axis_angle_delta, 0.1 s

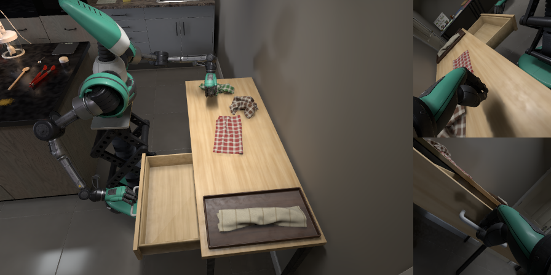R 73 -430 773, 57 -1 -82, 82 0 57, 3, tips 15 37 124, 20 55 127, 4 55 126, -12 57 122, -28 52 110. L 522 161 949, -1 0 -100, 18 98 0, 0, tips 14 -42 123, 22 -51 126, 4 -50 125, -12 -51 122, -28 -53 109. Base. Camera 354 -1139 1863, 9 71 -70, 99 -12 0

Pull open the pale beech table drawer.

right position: -1.2 0.1 0.2; rotation: 0.72 0.26 -0.64 0.6; gripper: 0.0; thumb: 0.4 3.0 -1.4; index: 0.0 -2.0 -0.9; middle: 0.1 -1.0 -0.4; ring: 0.1 -0.6 -0.2; little: 0.1 -0.3 -0.1
left position: -0.1 0.1 0.1; rotation: -0.47 -0.88 -0.01 0.1; thumb: 0.1 -0.3 0.0; index: 0.0 0.3 -0.1; middle: 0.0 0.0 0.0; ring: 0.0 0.0 0.0; little: 0.0 0.0 0.0
base: 0.0 0.0 0.0
